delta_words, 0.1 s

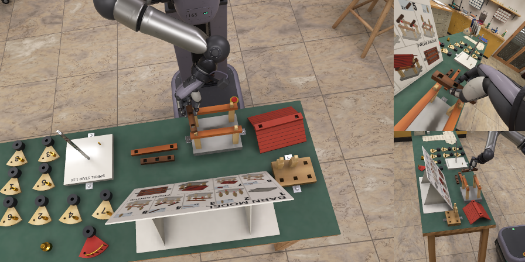R -87 784 437, 7 92 -40, -98 0 -17, 4, tips 13 28 104, 13 52 105, 6 38 52, -8 36 47. Base. Camera 958, -8 90 43, 100 9 0

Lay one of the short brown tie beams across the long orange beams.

R right 8 down 17 cw 4 close 4t505535481i508466480m500500500r500500500 B500500500
